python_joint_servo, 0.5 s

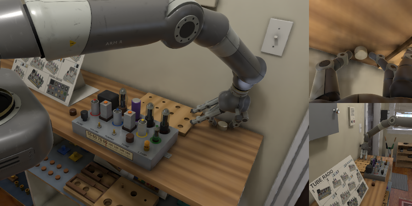R joints 11 80 12 45 -12 57 -161, 828 -22 26, 14 22 -97, -71 70 5, 49, tips 0 -37 175, 30 125 157, 0 35 178, -30 123 159. Torso joints 884. Base. Camera 53 -463 610, 57 63 -52, 77 -63 7
arm.servo_j([0.194, 1.404, 0.208, 0.781, -0.217, 0.997, -2.817])
arm.gripper.move(0.049)
arm.move_thumb(0.000, -0.037, 0.175)
arm.move_index(0.030, 0.125, 0.157)
arm.move_middle(0.000, 0.035, 0.178)
arm.move_ring(-0.030, 0.123, 0.159)
torso.move(0.884)
base.move(0.000, 0.000, 0.000)

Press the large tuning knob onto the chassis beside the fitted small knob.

arm.servo_j([0.194, 1.407, 0.208, 0.780, -0.217, 0.997, -2.818])
arm.gripper.move(0.040)
arm.move_thumb(0.000, -0.032, 0.176)
arm.move_index(0.030, 0.124, 0.157)
arm.move_middle(0.000, 0.031, 0.178)
arm.move_ring(-0.030, 0.125, 0.158)
